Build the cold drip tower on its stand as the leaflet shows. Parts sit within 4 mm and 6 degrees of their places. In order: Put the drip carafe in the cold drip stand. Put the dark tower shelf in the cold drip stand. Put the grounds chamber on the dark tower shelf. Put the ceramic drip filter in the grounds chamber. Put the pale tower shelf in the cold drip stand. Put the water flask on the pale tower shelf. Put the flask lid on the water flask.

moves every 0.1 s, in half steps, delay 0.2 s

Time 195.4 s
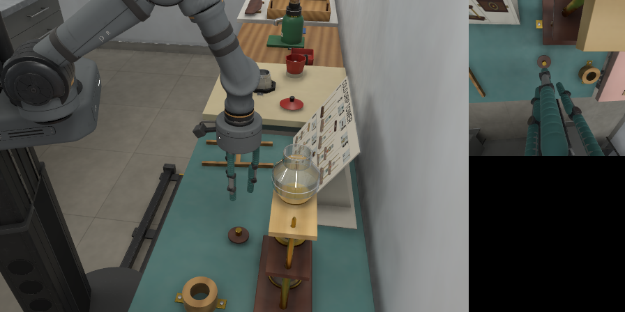C538 R500667429500600500556500417044e472545423

R500576500
R500550500
R502524500
hold
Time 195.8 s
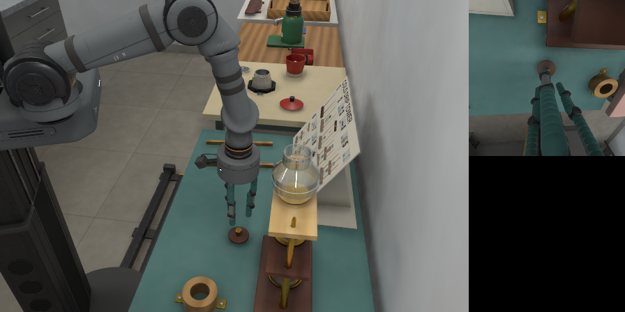C538 R499687429499600500558500418044e478559425

hold
hold
R500512498
R502526496
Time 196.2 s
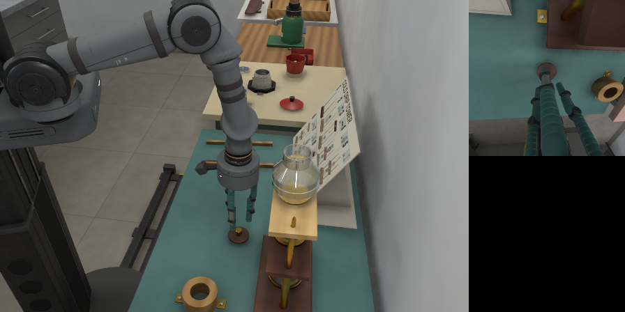C538 R500688429500600500558500418044e479559425

R504536496
R502540498
R502536500
R500526500
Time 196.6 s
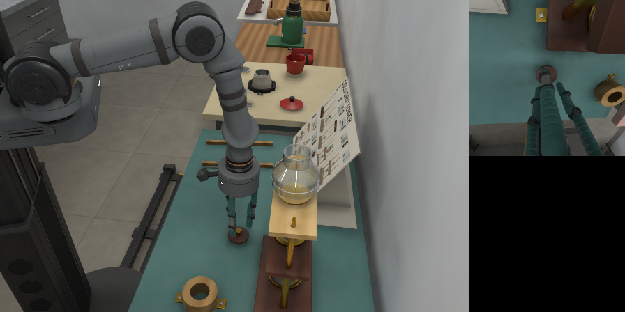C538 R500695429499600500558500418044e481566424

R500514500
hold
hold
R500498500500498498465
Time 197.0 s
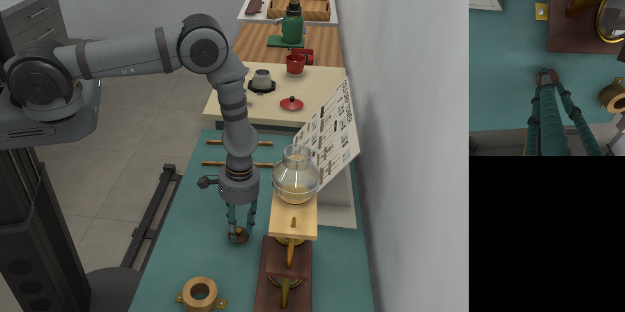C538 R500699428500600500558500418044e482569425

hold
R500500500500500500500
hold
hold
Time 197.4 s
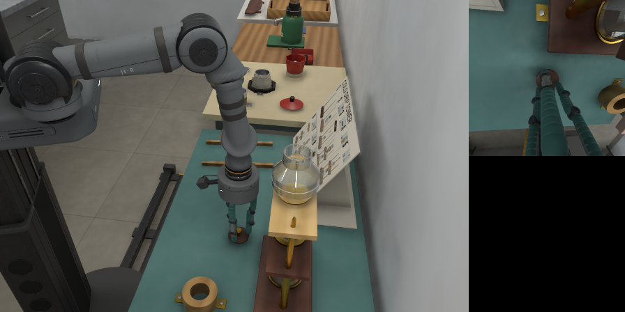C538 R500699428500600500558500419028e481569425

hold
hold
hold
hold
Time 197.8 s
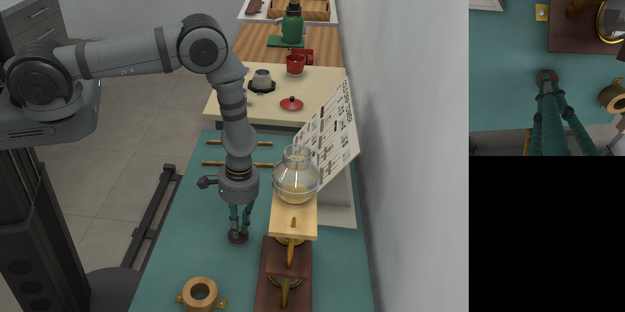C538 R500699428500600500558500419017e482569425

hold
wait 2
R500480500
R500456498
R502428494
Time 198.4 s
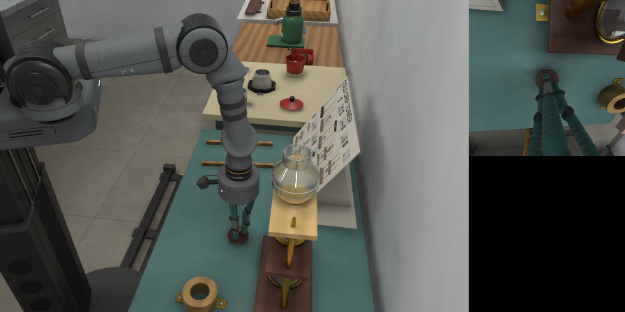C538 R500698428500600500558500419017e481568425

R504408490e472422486
R506396486e466418482
R508394484e462420480
R510392482e462422480
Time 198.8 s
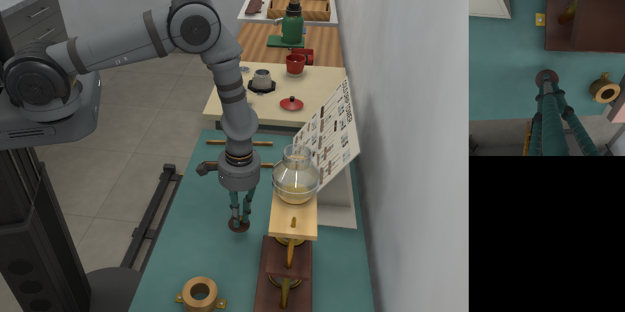C538 R501679427501600500558500419017e475552422

R510392482e462422482
R510394480
R512392478
R512392478
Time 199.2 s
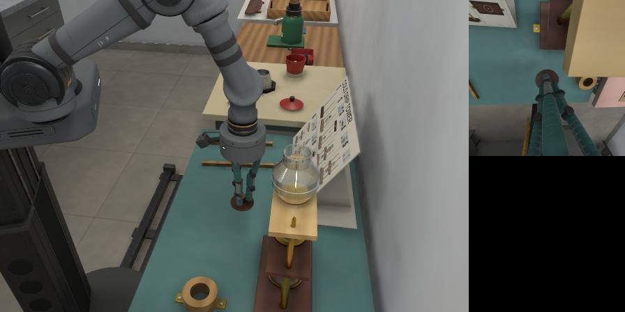C538 R503656423501600500558500419017e467535418

R514392478500500502500
R516394478
R518394476
R518394476
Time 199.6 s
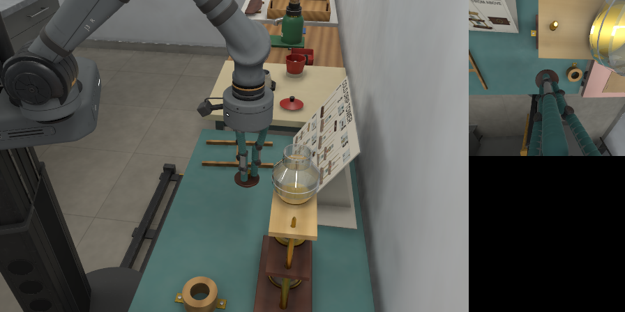C538 R505635418500600500558500419017e458523415

R520396474
R526398470
R534400466500500502500
R546410458
